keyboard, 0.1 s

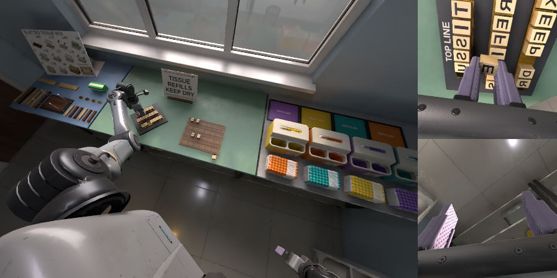R 346 765 -236, 0 100 0, -71 0 71, 94. L -447 783 545, 0 100 0, 47 0 -88, 23. Base. Head 45 66. Camera 1653, 0 91 41, 100 0 0

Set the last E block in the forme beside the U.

L> a15 f1 w3 q1 x23
